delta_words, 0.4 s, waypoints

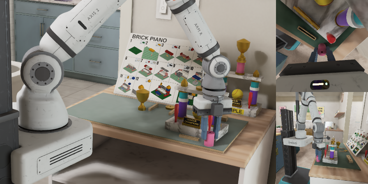R 251 524 1342, 1 100 0, 97 -1 25, 28. Base. Camera 568, 1 28 96, 100 -5 0

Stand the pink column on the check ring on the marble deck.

R left 5 up 141 away 40 tipaway 0 close 6 B500500500
